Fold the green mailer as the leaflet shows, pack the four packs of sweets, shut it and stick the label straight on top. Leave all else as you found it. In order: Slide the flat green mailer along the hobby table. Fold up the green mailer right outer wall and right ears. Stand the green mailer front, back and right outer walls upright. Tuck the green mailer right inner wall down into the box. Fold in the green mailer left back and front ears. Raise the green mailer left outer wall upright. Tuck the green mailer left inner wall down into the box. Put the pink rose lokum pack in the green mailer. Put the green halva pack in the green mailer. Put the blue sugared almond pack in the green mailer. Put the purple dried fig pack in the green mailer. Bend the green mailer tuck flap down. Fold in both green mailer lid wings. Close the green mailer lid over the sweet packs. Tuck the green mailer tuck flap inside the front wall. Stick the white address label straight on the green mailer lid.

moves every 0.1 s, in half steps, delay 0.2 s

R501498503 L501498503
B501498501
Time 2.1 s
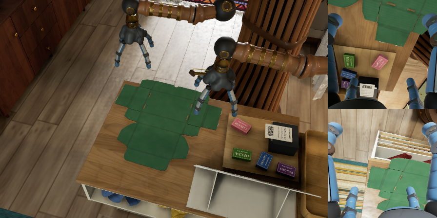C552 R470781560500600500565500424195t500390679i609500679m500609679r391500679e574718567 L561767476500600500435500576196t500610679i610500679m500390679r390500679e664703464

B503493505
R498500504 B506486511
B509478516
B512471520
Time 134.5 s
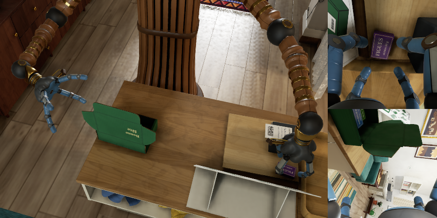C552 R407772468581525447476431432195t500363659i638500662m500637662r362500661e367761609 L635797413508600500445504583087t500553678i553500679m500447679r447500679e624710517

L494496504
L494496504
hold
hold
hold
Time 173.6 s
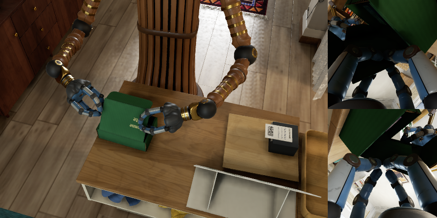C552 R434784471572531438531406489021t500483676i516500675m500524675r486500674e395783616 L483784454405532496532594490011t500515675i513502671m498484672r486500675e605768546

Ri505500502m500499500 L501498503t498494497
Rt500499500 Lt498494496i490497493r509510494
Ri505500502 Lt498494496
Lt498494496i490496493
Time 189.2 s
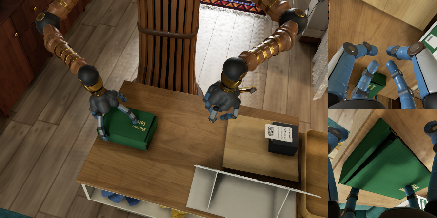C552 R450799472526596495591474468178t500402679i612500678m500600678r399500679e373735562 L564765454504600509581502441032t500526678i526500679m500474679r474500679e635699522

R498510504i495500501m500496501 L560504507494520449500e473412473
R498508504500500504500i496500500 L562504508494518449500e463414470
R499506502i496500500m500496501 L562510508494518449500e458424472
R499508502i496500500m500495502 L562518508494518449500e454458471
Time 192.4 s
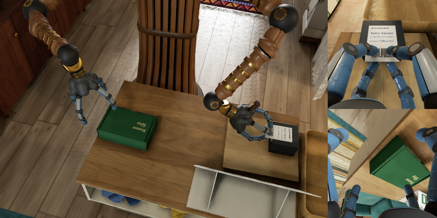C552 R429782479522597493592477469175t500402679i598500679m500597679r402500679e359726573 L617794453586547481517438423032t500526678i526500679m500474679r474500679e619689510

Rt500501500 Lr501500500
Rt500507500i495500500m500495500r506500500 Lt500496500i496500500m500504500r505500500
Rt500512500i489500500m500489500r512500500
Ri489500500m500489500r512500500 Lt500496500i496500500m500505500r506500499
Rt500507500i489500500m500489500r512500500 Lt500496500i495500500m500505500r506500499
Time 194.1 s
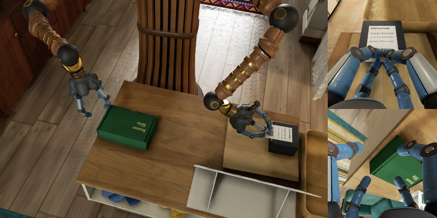C552 R429782479522597493592477469092t500440679i551500679m500551679r450500679e359726572 L617794453586547481517438424006t500514678i515502679m500488678r488500679e619689510

Rt500512500i487500500m500487500r512500500 Lt500493496
Rt500512500i487500500m500487500r512500500
Rt500513500i486500500m500487500r513500500
Rt500513499i488500499m500488499r512500499
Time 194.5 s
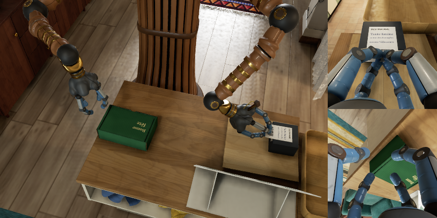C552 R429782479522597493592477469061t500455679i536500680m500536679r464500679e359726572 L618794453586547481517438424005t500513678i514502678m500489678r489500678e619689510

Rt500513500i493500499m500493499r506500500
Rt500512500i496500499m500496499r505500500
Rt500501499i494500498m500495498r505500498
Rt500503497i490500496m500490496r511500495
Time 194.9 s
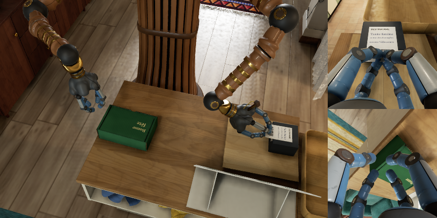C552 R429782479522597493592477469032t500472679i524500679m500524679r476500679e359726572 L618794453586547481517438424005t500513678i514502678m500489678r489500678e619689510

Rt500501500i499500500m500499500r501500500 Li490496494r510501494
Rt500506499i499500499m500498499r503500499
Rt500507499i496500498m500496498r505500498
Rt500507497i492500496m500492496r508500496
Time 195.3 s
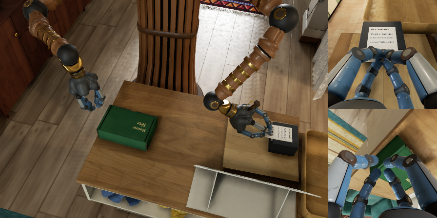C552 R429782479522597493592477469023t500476678i518500677m500518677r482500677e359726572 L618794453586547481516438424005t500513678i514502678m500489678r489500678e619689510

Rt500497502i504500502m500504502r496500502 L499494502
Rt500496503i508500504m500508504r491500504 L501484503i489495494m499509495r510502494
L504476502
L504472502t500494497i494497497m498507496r507501496
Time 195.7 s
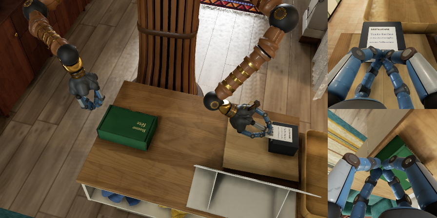C552 R429782479522597493592477469017t500480677i516500676m500516676r484500676e359726572 L618793453586547480517438424004t500513678i513501677m501489678r490501678e620687510

L504468502t500496498i496497498m498505497r506501497
R499498502 L506466501
L509468500m500507497
L512470499
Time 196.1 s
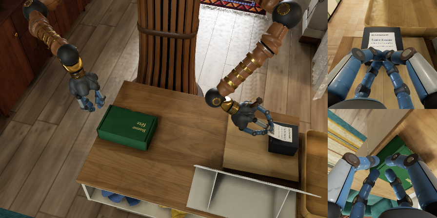C552 R429782479522597493592477469025t500478679i522500679m500522679r478500679e359726572 L619787452586547480517438423004t500512678i512500678m500489678r489501678e622683512

L513468499
L513464499
L511456500
L504446502
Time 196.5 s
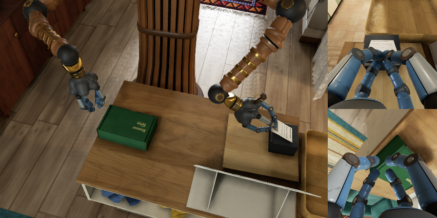C552 R429782479522597493592477469025t500478679i522500679m500522679r478500679e359726572 L621780452586547480517438423004t500513678i513500678m501489678r489501678e625677514

L478446505502506505500i495498498m499507496
L448454509507514514500e501454507
L427466516509520519500e499458506
L418472518510524522500t499495497i494498496m499509494r507501496
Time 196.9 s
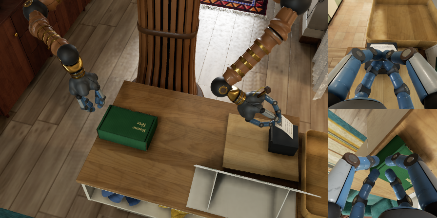C552 R429782479522597493592477469025t500478679i522500679m500522679r478500679e359726572 L619770452583551478516440422004t500513678i513501678m501489678r489501678e627668516

L416478517513526525500t499494497i493498496m498510494r508501496
L414480516513528525500t499493496m498511493r509501495
L412480515511528525500i493498496
L409480516511528525500t499494496m500510494e501482507
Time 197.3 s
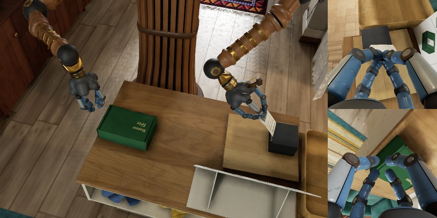C552 R429782479522597493592477469025t500478679i522500679m500522679r478500679e359725572 L600765455568566469510449415003t500512678i512501678m500490678r489501678e629660520

R494494495502506505500 L404484518511528520500t499494496e492486499
R486488483505518513500 L398490518508532512500e480496487
R481484474505526518500 L393496518504532506500t499495497i495498497m499508495r507501496e468506475
R480482471507528518500 L393498520503532503500t499494497i494498497m499510495r508501496e455504469
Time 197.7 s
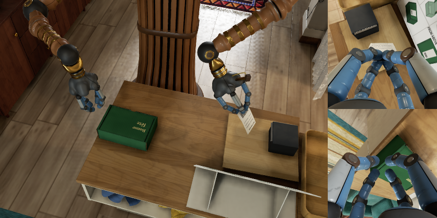C552 R428781478519598493592480465025t500478679i522500679m500522679r478500679e360723569 L579761458550577461498456410003t500512677i512501678m500490678r489501678e628657520

R478482470507528518500 L392500522501534503500t499495497i495498497m499509495r507501496e451506467
R479482473507528518500 L392500522499534502500t499494497i494499497m499510494r508501496e449508466
R486486483505520513500 L394500522499532502500t499494496i493499496m499511493r509501495e445510467
R494492493 L394500521500532500500t499494496e442510468
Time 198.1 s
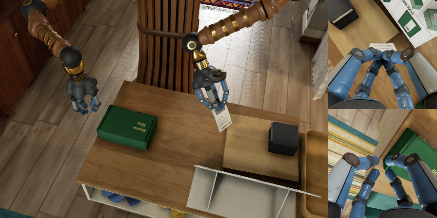C552 R423778471504600496584495446025t500478679i522500679m500522679r478500679e364716560 L555761461537579451477457413003t500513677i512501678m500490678r489501678e618657513

R497496501499502502500 L393498520500534500500t499494497e441510469
R501498503 L393498520499534502500t499494497i495498497m499509494r507500496e442508472
L393500520499534502500t499493497i494498497m498510494r508500496
L395502519499532502500t499493497m498511494
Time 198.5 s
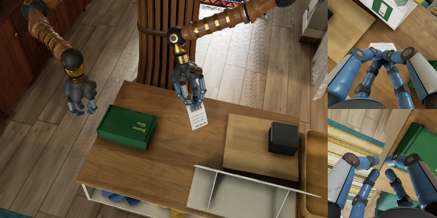C552 R421777469499600498580499440025t500478679i522500679m500522679r478500679e365714559 L531761464524579443456457421003t500513678i512501677m500490677r489501678e605658506

L400502517497530501500t499493496m500510494r509500495
R501498503 L409506518495530502500t499493496
L415510519490528502500
L424514518486526502500
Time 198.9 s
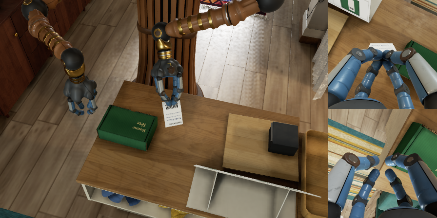C552 R421777469499600498580499440025t500478679i522500679m500522679r478500679e365714559 L507762468510578438439456435003t500512678i512501678m501490678r489501678e592661501

L429518516481524503500
L434520514479522504500t499494496
L436522515479520504500e442530487
L436522515479520504500
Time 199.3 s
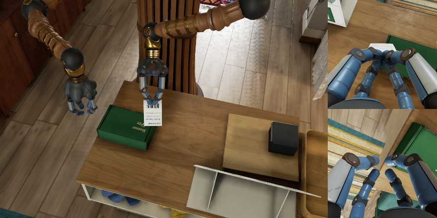C552 R421777469499600498580499440025t500478679i522500679m500522679r478500679e365714559 L490766470497570429428449453003t500512678i512501678m501490678r489501678e579667497

L436520515479520504500
L437520513479520504500
L439522514479522504500t499494497m499511494r508501496
L439522514479522504500t499494497i494499497
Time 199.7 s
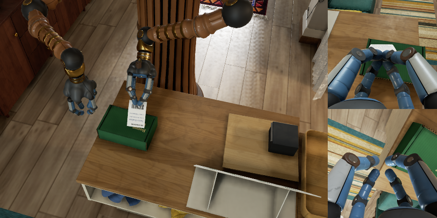C552 R421777469499600498580499440025t500478679i522500679m500522679r478500679e365714559 L474770473484558420424442473003t500512677i512501678m501490677r489501678e565674496

L456516511486516502500t499494497m499511493
L482506505t499494496
L501500503497502501500t499493496
Lt499496497i498499499m499508495r504500497
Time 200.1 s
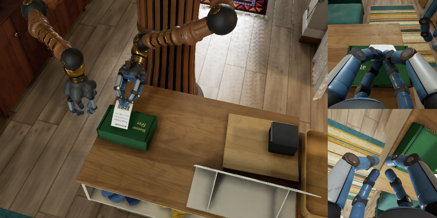C552 R421777469500600498580499440025t500478679i522500679m500522679r478500679e365714559 L462774475473548417422438490003t500512678i512501678m501490677r489501678e557679495

L504498502t499496498r504500498
Lt499495498m499506497r505500498
Lt499495498r507500497
R502500501 L504498500
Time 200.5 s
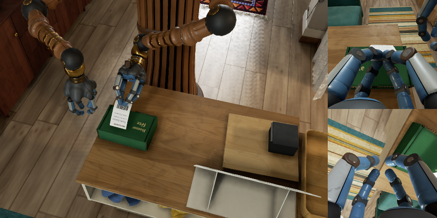C552 R421777469499600498580499440025t500478679i522500679m500522679r478500679e365714559 L462774475472547416422438491003t500513678i513501678m500490677r489501678e557680495

L504498500
Lt499495497i497499498
R504498502
hold
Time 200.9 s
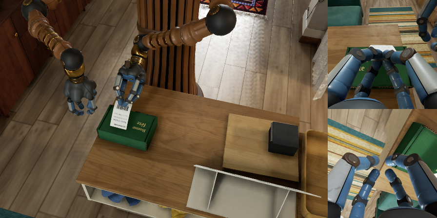C552 R421777469500600498580499440025t500478679i522500679m500522679r478500679e365714559 L463774474472547416422438491004t500512678i513501678m501489678r489501678e557679495

L502502501
L502516501
L504530502
L504534502
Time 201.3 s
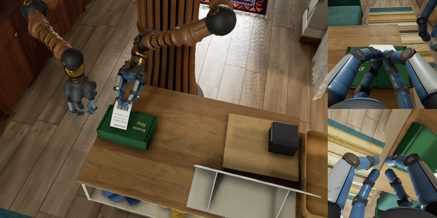C552 R421777469500600498580499440025t500478679i522500679m500522679r478500679e365714558 L462776474472547416422438491004t500512678i513501678m501489678r489500678e557681495

R510500498 L503532503
R537504486 L505530509502502501500
R567510473 L507526510
R580514468 L508524512
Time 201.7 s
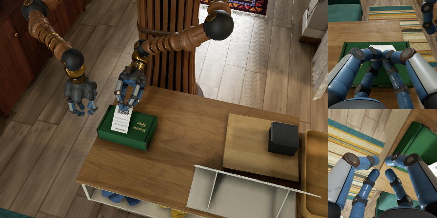C552 R424778468500600498580499440025t500478679i522500679m500522679r478500679e367715556 L463783475472548417422438491004t500512678i513501678m501489678r489500678e556686495

R578514467e559500447 L508522512
R576514468e560498450 L505520513
R576514468e563502452 L503520512
R575516470498498499500e563504456
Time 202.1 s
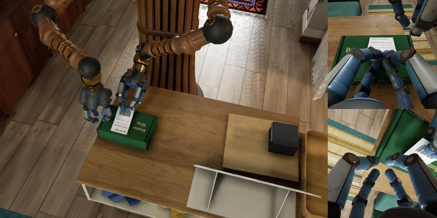C552 R441781460499600498580500440025t500478679i522500679m500522679r478500679e380715546 L464788477472548417422438491004t500512678i513501678m501489678r489500678e555691496

R568518476
R550526492
R531532509
R516532518
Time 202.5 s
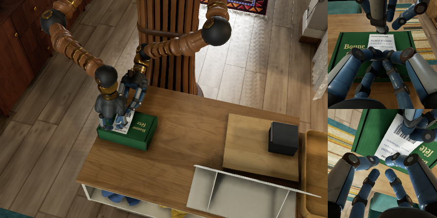C552 R455786455499600498581500441025t500478679i522500679m500522679r478500679e391717539 L464790478472548417422438491004t500512678i513501678m501489678r489500678e555692496

R506528516 L499498502
R502522510
R502518505
R501516503
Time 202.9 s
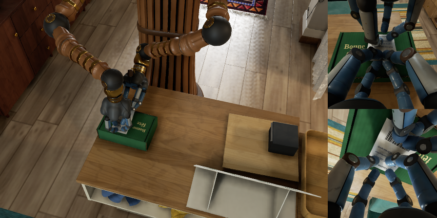C552 R457793458500600498581499441025t500478679i522500679m500522679r478500679e391721540 L464790478472548417422438491004t500512678i513501678m501489678r489500678e555692496

R501514503
R501516503
Lt499494496m500508495r508501495
Ri502500500 Lt499493496i495499498m500509495r509501495
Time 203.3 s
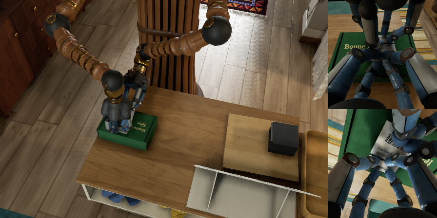C552 R457794458499600497580499441024t500478679i521500678m500522679r478500679e392722540 L464790478472548417422438491004t500512678i513501678m500489678r489500678e555692496

Lt499493495i494499497m500511493r510502494
Ri503500501 Lt499495497i496500498m500508496r507501496
Lt500499499i499500499m500502499r502500499
Lt500501500i501500500m500499500r499500500
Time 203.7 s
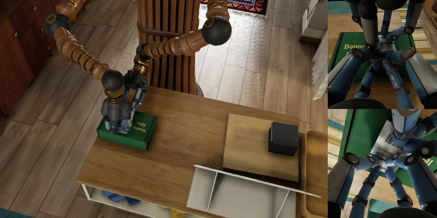C552 R457794458499600497580499441024t500478679i522500678m500522679r478500678e392722540 L464790478472548417422438491003t500512677i513501678m501489678r490501678e555692496

Rt500499501m499501501 Lt500501500i502500500m500498500r498500500
Ri502499502 Lt500502500i503500500m500498500r498500500
Lt500503500i503500500m500498500r497500500
Ri503499502 Lt500507500i507500500m500492500r490500500
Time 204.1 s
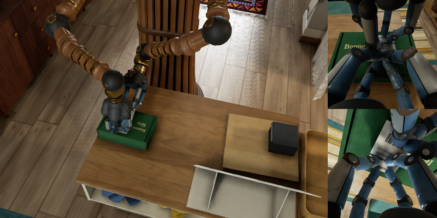C552 R457794458499600497580499441024t500478679i522500678m500522679r478500678e392722540 L464790478472548417422438491008t500514678i514501678m500487678r488500678e555692496

Rr500499501 Lt500509501i509499501m500487500r485501500
R501514503500500500500m499502501 Lm500487500r484501501
Rr499499501 Lt500504501i507500502m500490500r486502501
Li506501502m500498501r490503502
